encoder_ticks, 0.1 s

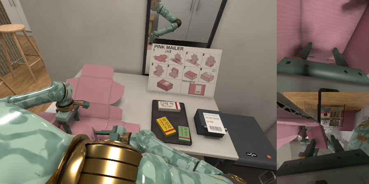R joints 28 64 -57 124 140 -34 81, 339 -94 52, 5 97 -25, -97 -1 -25, 50. L joints 62 20 -67 111 107 -137 39, 422 55 15, 0 0 -100, -100 0 0, 70. Torso joints 225. Base. Camera 13 -288 597, 78 7 -63, 13 -99 5
2372,2778,1403,3461,3641,1658,2964,50,2753,2275,1286,3308,3263,486,2491,70,225,0,0,2048

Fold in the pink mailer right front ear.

2370,2802,1427,3438,3702,1582,2951,50,2740,2273,1290,3306,3242,490,2484,70,225,0,0,2048
